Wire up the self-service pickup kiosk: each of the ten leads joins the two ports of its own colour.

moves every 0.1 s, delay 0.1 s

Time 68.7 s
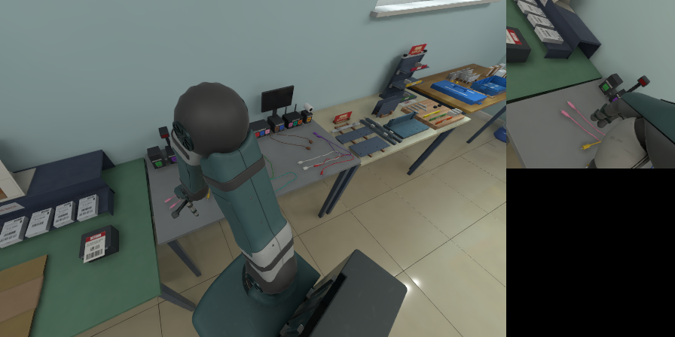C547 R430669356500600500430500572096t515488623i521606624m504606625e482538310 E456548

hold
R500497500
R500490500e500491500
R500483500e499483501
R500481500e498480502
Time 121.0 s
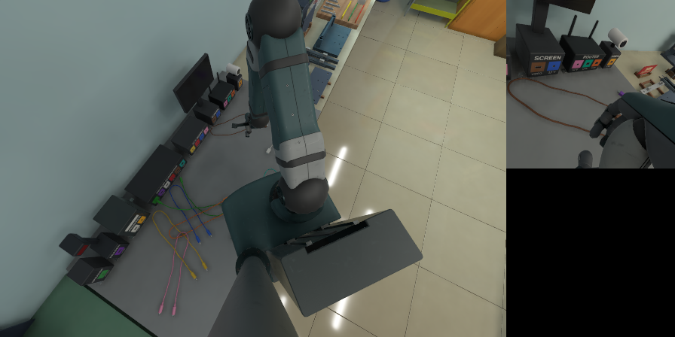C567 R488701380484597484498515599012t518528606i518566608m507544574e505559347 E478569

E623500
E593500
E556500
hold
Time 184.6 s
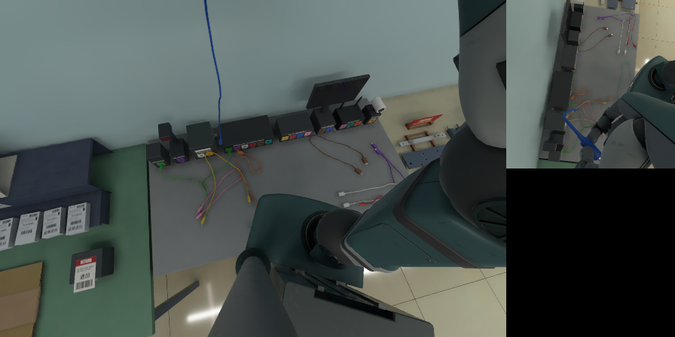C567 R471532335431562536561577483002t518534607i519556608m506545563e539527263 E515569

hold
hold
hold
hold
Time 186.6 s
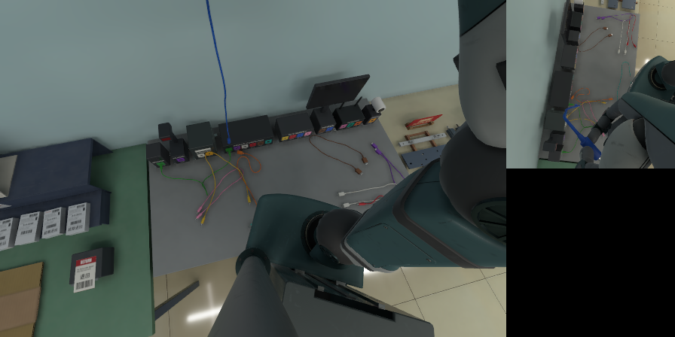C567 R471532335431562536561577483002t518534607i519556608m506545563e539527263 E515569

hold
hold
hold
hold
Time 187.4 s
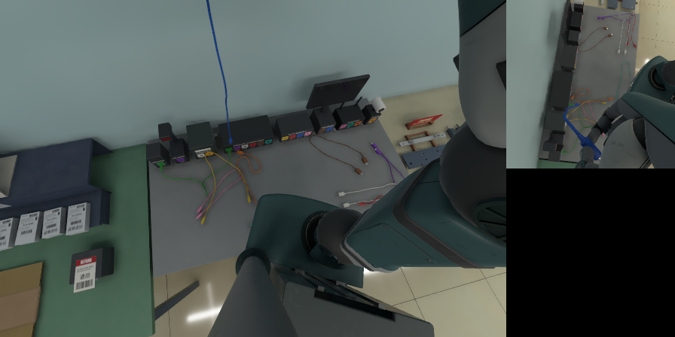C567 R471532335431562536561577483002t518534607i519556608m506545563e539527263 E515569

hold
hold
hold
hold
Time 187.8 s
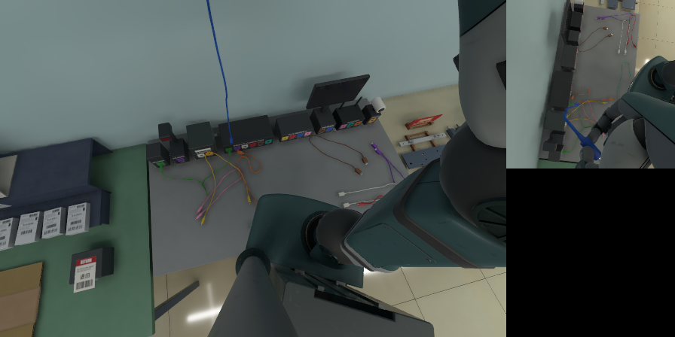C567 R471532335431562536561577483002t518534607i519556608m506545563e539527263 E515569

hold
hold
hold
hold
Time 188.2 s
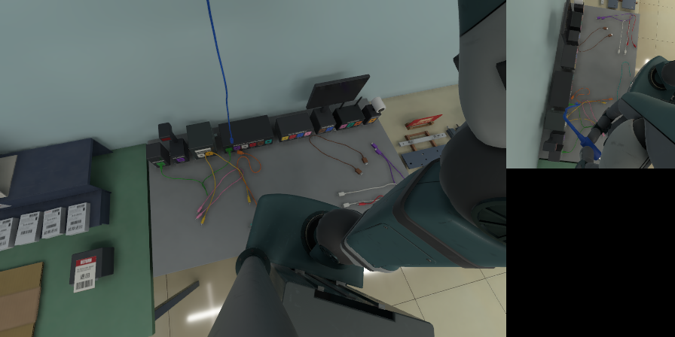C567 R471532335431562536561577483002t518534607i519556608m506545563e539527263 E515569

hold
R510510507500500499500
R521521515501499497500
R530530522501498496500
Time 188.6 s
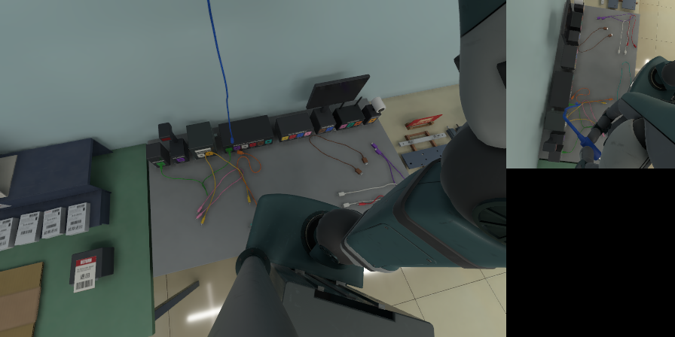C567 R472533336431563536562577483002t518534607i519556608m506545563e540527263 E515569

R535534525501497495500t500509496
R537536527500497495500t500510495i502491495
R539537527500497495500t500511494i502490494
R541536527500498495500t500512493i502489493
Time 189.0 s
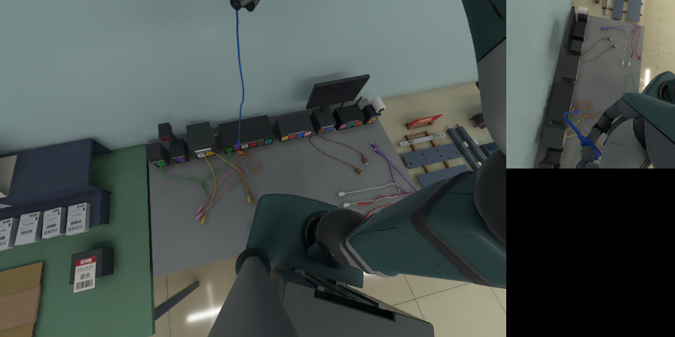C567 R482545343433566535566574486001t518534607i519556608m506545563e544527259 E515569

R543533527500497496500t501513493i503487492
R546530526500497496500
R549527525500496496500i501487491
R553523523501496496500
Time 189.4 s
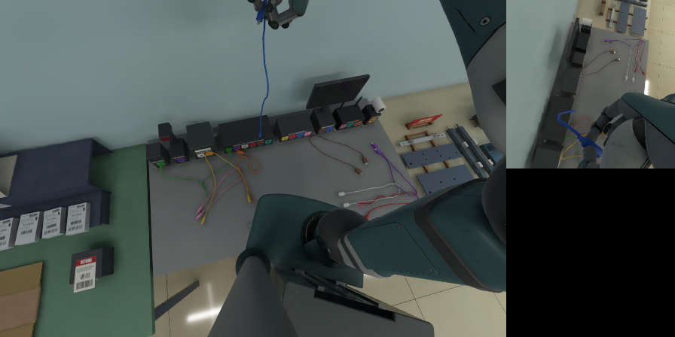C567 R498559354436570532571570489000t516536605i519556608m506545563e544527258 E515569

R555518521502496496500
R556512518502496496500
R552508515502497496500
R535503509
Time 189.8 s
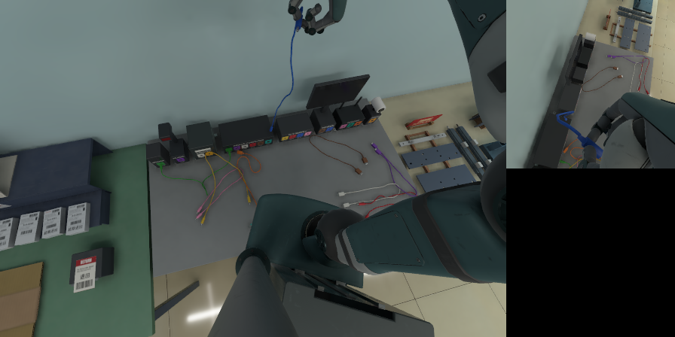C567 R521569363439574528576565495000t516536605i518556608m506545563e544527259 E515569

R519501504501499499500
R521499504501498498500t503511495i503488492
R533499506502498497500t502506498i502491495
R548499506502497496500t502505499i502493496
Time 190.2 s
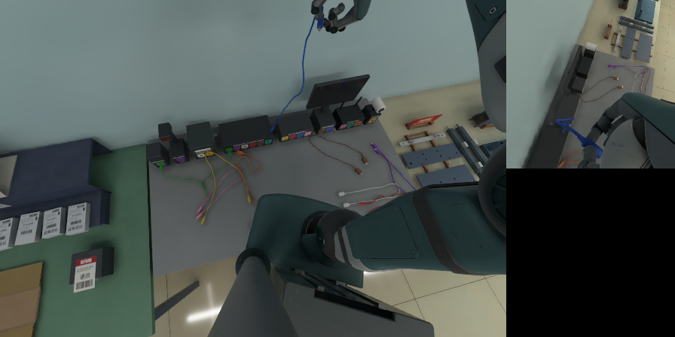C567 R532570366440575528578563498000t516536606i518556608m506545563e545527260 E515569

R556500504502496495500
R559500501501495495500t501507497i501492495
R560500499501495494500t501509496i501490494
R561500496500495494500t502510495i502489493
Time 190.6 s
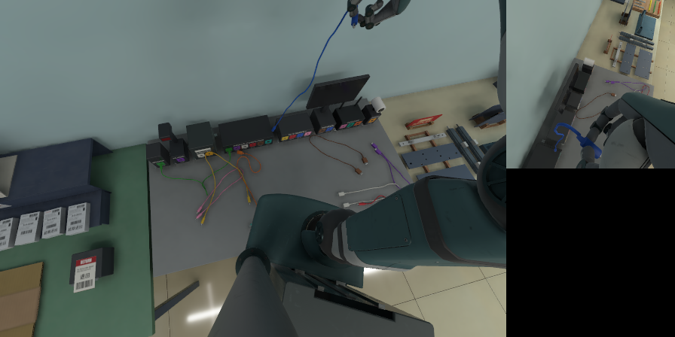C567 R549570367443577527581559503001t517535607i520556608m506545563e545527262 E515569

R558500493499496495500t502512494i503488492
R543500493499497496500t502513493i501487491
R526500495i501487491
R520499495500499498500
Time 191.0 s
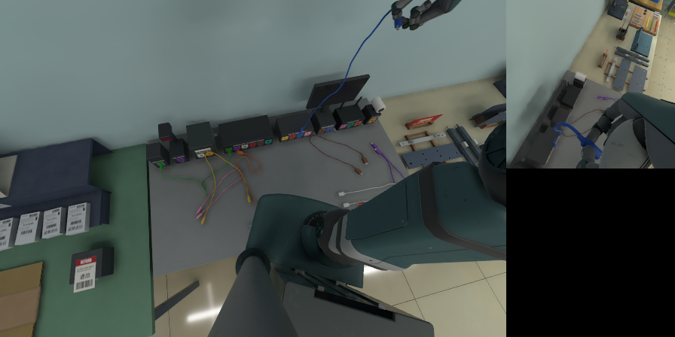C567 R573570365447582522584553509000t517535606i519556608m506545563e547527264 E515569

R524499493499498498500t501509496i501490493
R537500489498497497500t501505498i501493495
R549500485498496496500
R555500480497495495500
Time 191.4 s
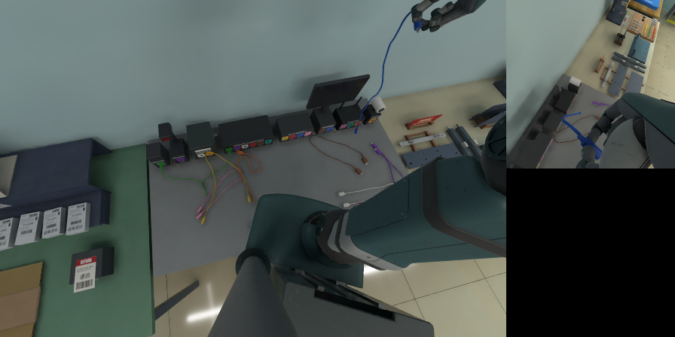C567 R584570362448583520586550510000t517535606i519556608m506545563e549527266 E515569

R554500476497494496500t501507497i502492495
R553500473497494496500t501509496i502491494
R551500472497495496500t501510495i501490493
R544500473497495496500t501512495i501488493
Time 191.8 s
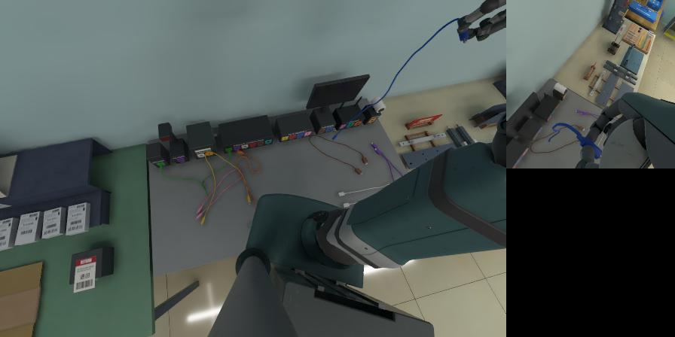C567 R605570353452587512587546515001t518535606i520556608m506545563e553528268 E515569

R535500477498496497500t502513494i503487492
R520499485
R511500491499499499500i503487491
R519503485498498499500t501511495i502488492
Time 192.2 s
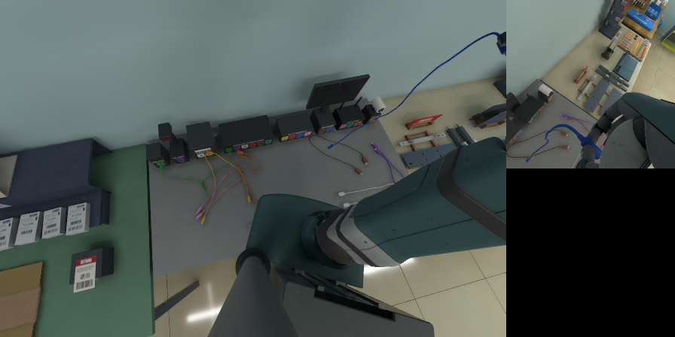C567 R619570344455589507588543519000t518535606i519556608m506545563e556528269 E515569

R534508475497496498500t501507497i502492494
R542519470497495497500t500505498i500493495
R539530471497495497500t501506498i499492495
R528542478497496498500t502508496i501490494
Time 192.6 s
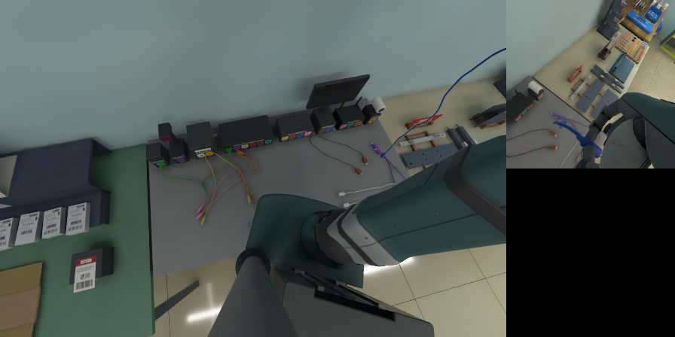C567 R630574336457590502588542521001t517535606i520556608m506545563e559529270 E515569

R518547485498497499500t502510496
R510540492t501512495i502488493
R505527496t502513494i503487492
R501518498i502486491
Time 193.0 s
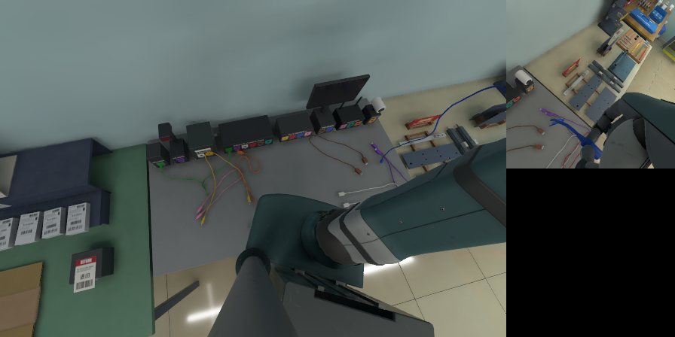C567 R639589329458591498588542524000t518535606i519556608m506545563e563530270 E515569

R500516499t502509496i501489493
R500510500t501505498i501493495
hold
R500500500
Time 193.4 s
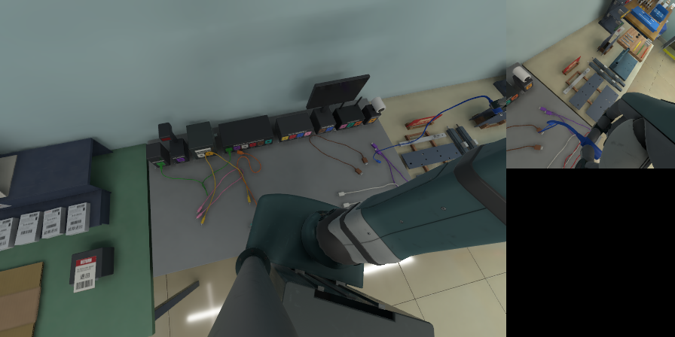C567 R639598329458591498588541524000t518535606i519556608m506545563e563530270 E515569

hold
hold
R500500500500499500500
R499507500
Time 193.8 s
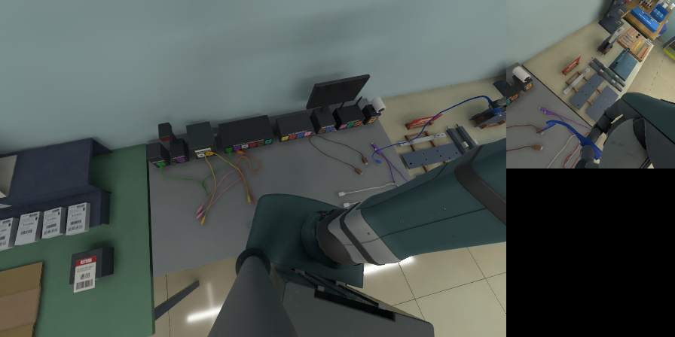C567 R639598329458591498588541524001t518535607i519556608m506545563e563530270 E515569

R496527502499496500500
R493547504499492499500
R489556506498487498500
R484555507497482498500t500508497i502492495
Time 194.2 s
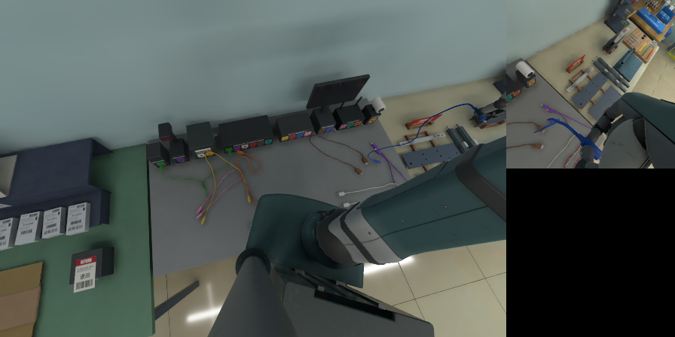C567 R638608329459591495586541529001t518535607i519556608m506545563e564530271 E515569

R479549509497478498500t500509496i502490494
R478541510497477498500t501511495i502489493
R482527509498481498500t501512494i502488492
R488516506498487498500i502487492
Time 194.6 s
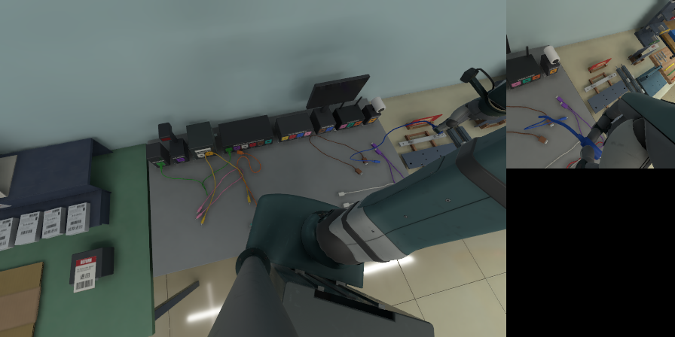C567 R632626332464591481578541548001t518535606i519556608m506545563e566531275 E515569

R492509504499491499500t501510495i500488492
R491510504499490499500t501506498i499492495
R484518508498483498500t501505498i500493495
R478526511497476497500
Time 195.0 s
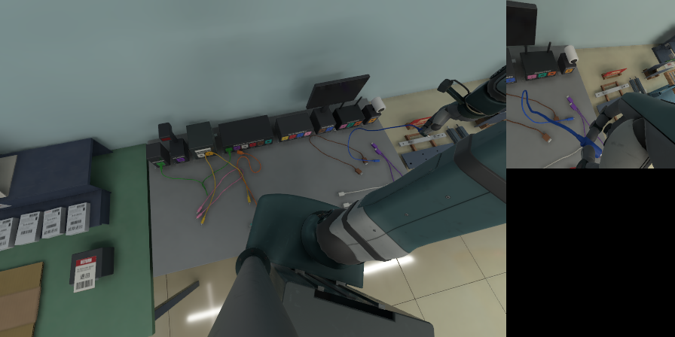C567 R627633334470591473568540561000t517535606i520556608m506545563e567532277 E515569

R475529512497473497500
R475528512497472497500t501507497i501492495
R474529512497472497500t501506498i501493496
R474529512497472497500t501507497i502492495
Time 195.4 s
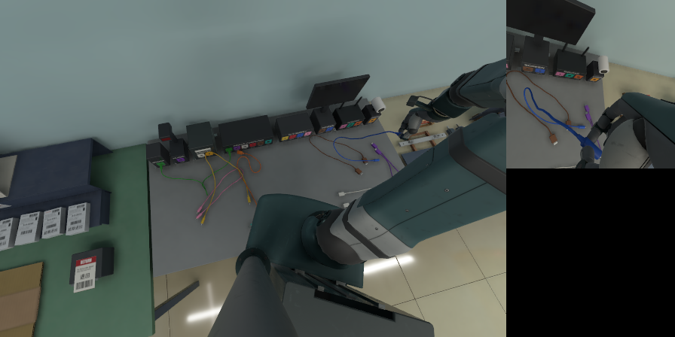C567 R618645338488591460542541581001t518535606i519556608m506545563e567533281 E515569

R474529513497472497500t501506498i502493496
R474528513497472497500t501507497i502492495
R474529512497472497500t501508497
R476527511498474497500t501506498i500493496
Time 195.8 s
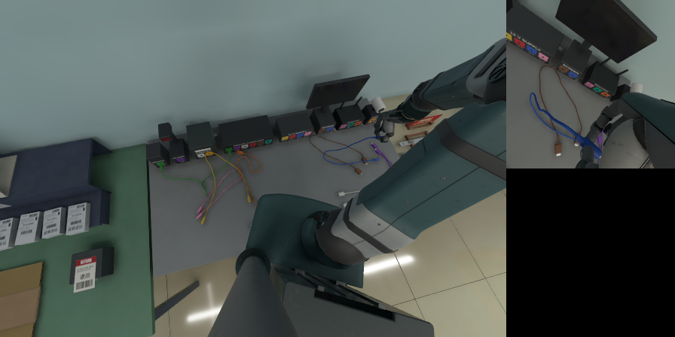C567 R609657342509589455510544589001t518534607i520556608m506545563e567536289 E515569

R481520509499480497500
R487513506499487498500
R491508504499491499500
R490510504499490499500
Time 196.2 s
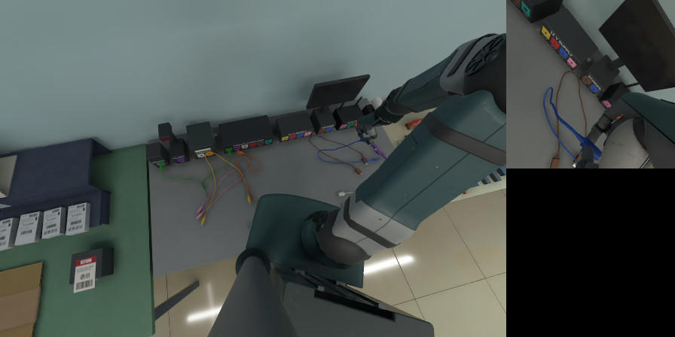C567 R602665346526587458485547587001t518534607i519556608m506545563e567538295 E515569

R484517507499483498500
R478525510499476497500
R474529511498472496500
R474529511498471496500t501507496i502492495
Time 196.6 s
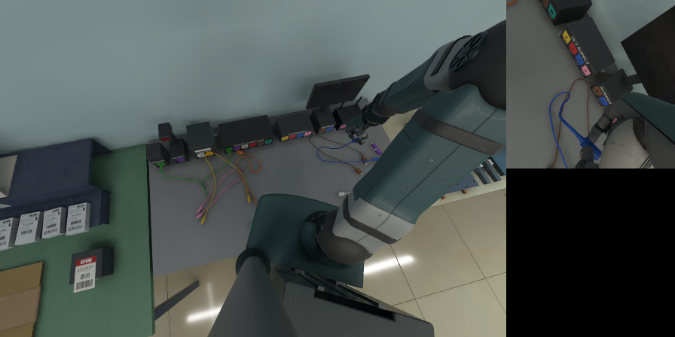C567 R597672349537585463467549580001t518534607i519556608m506545563e566541300 E515569

R474528510498471496500t501509496i502491495
R474528510498472496500t501510495i502490493
R473529511498472496500t501511495i502489493
R473529511499472496500t501513494i502487492
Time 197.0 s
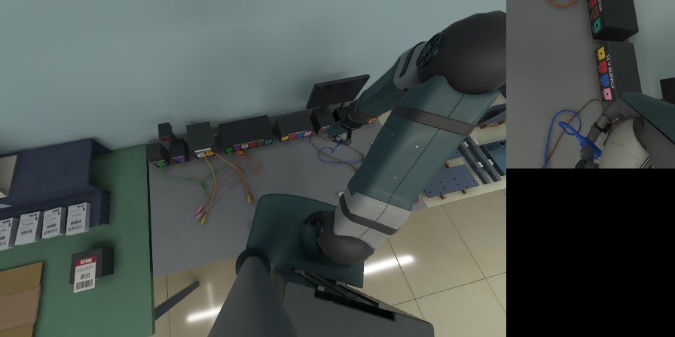C567 R587684354554582480440554559001t518535606i519556608m506545563e564547310 E515569

R473529511499472496500t501514493i503487491
R475527509499474496500
R481520508499480497500
R486513505500486498500t501513494
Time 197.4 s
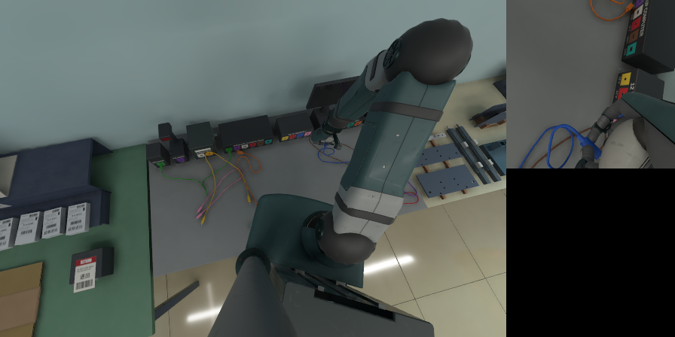C567 R577696359562578501425559531000t518535606i519556608m506545563e560555320 E515569

R491509503500491499500t501510495i502489492
R490510503500491499500t501506497i502492495
R485517507500484498500t500505498i499493495
R478525511499477497500t501505498
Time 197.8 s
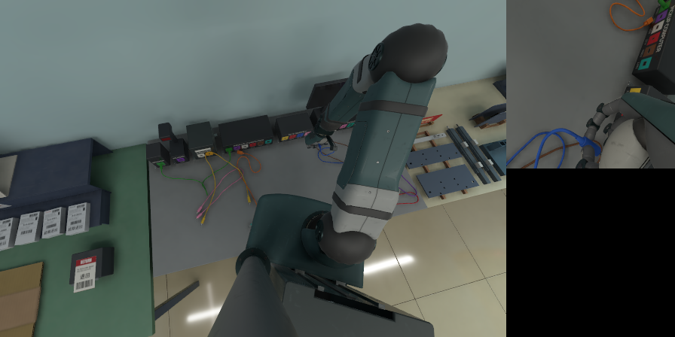C567 R573700361563577512423561518000t517535606i523555608m506545563e557559324 E515569

R475530513499474496500
R476530516500476497500t502508497i502492495
R481526518500482497500t502509496i502490494
R486521519500488499500t501511495i502489493
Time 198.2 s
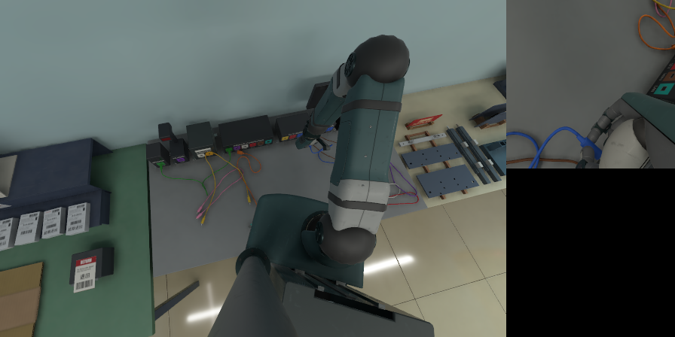C567 R564712367560574531424565492001t518534606i519556608m506545563e552569331 E515569

R491515518500494499500t501512494i502488492
R494510514t502513494i502487491
R497504508
Rt502508497i499490494
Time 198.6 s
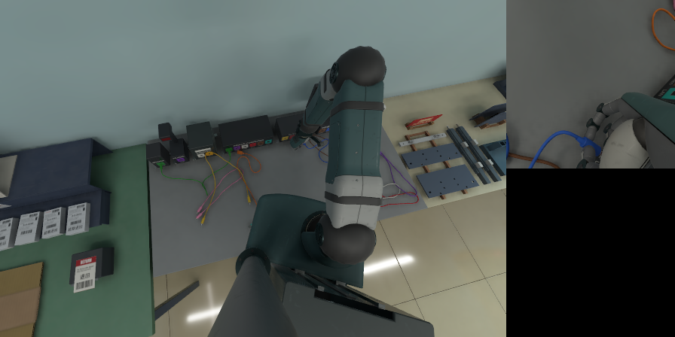C567 R560719374557573538427566483000t517535606i522556608m506545563e549577335 E515569

R500500500500500500500t502505499i502493496
hold
hold
Rt501506497
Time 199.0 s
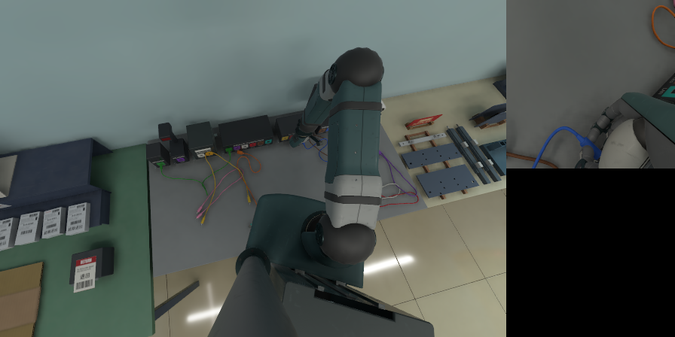C567 R560719375557573538426566483001t518534607i519556608m506545563e548577335 E515569

hold
R499499500499501500500
R499499502494505501500
R499499504491509502500
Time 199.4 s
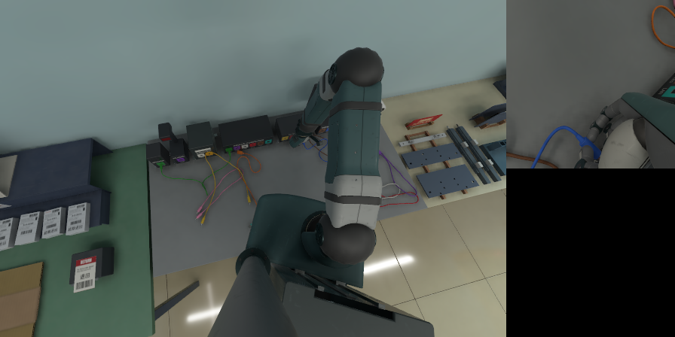C567 R560719375557574537426565483001t519534607i520556608m506545563e548577335 E515569

R499499505489511502500
R498500504490509501500
hold
R500500501498502500500
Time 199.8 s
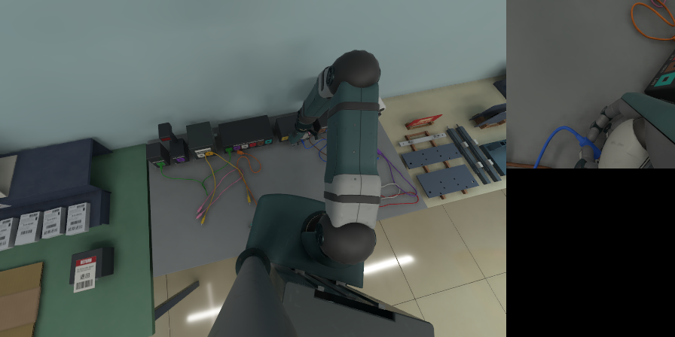C567 R559719376559579519423561484001t519534607i520556608m506545563e548580336 E515569

hold
hold
hold
R500500501
hold
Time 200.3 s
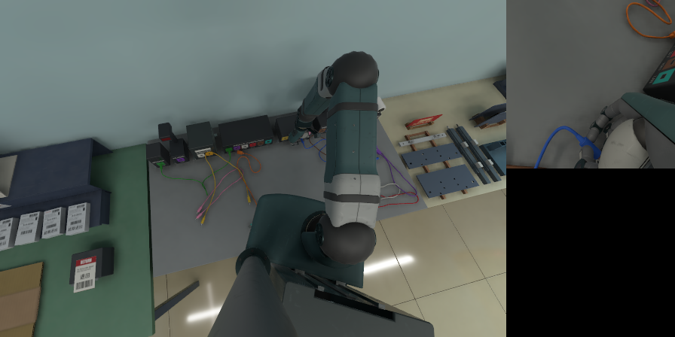C567 R559719376559579517422561484001t519534607i520556608m506545563e548580337 E515569

R500501502
R500501502499499500500
hold
R500500501
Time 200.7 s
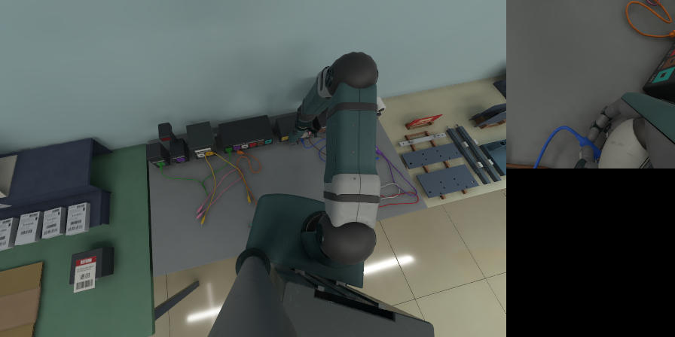C567 R559719377559579517422561484001t519534607i520556608m506545563e548581337 E515569

R500500501
R499500502
R499500503
R499500504
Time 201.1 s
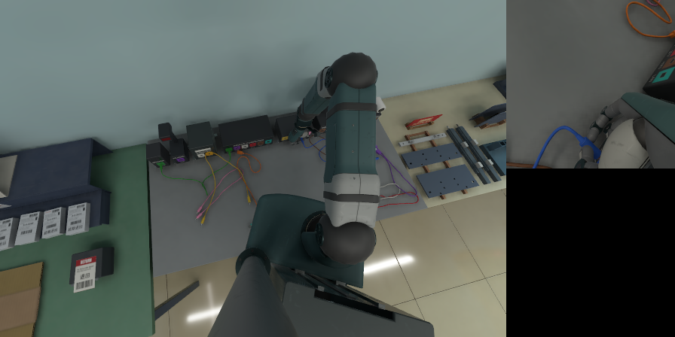C567 R559719377559579517422561483001t519534607i520556608m506545563e548581337 E515569

R500500504
R500499502
R500498501
R500500501
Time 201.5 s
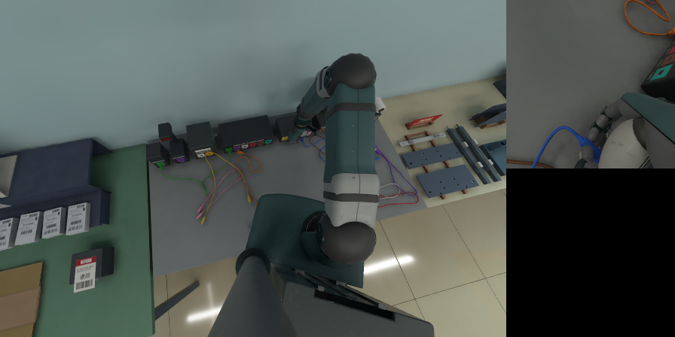C567 R559719379559579517422561483001t519534607i520556608m506545563e548582337 E515569

R500502501
R500502501
R499500502
R499499503
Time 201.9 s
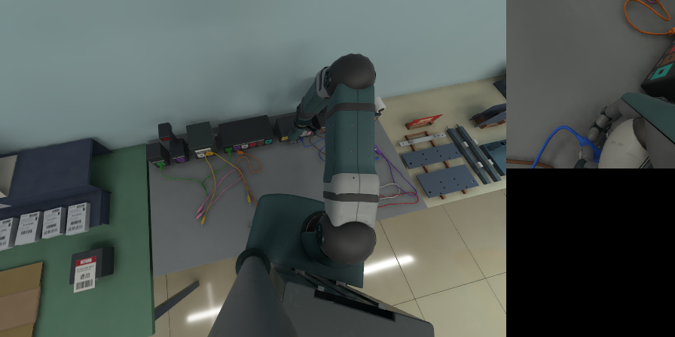C567 R559719379559579517422561483001t519534607i520556608m506545563e548582337 E515569

R499499504t500507497i500493495
Rt500508496i500491494
R500500503500500500500t500510495i501490493
Rt501511495i503489493
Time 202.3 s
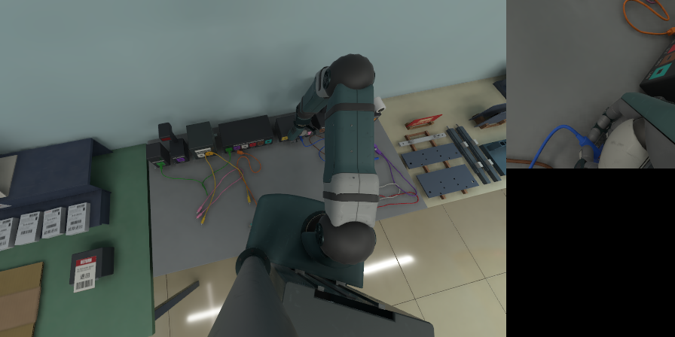C567 R558719380559579517423561483001t519535607i518556608m506545563e548582338 E515569

Rt501512495i503487492
Rt501515492i503485489
R500500502t501517490i501483487
R500500503t502518490
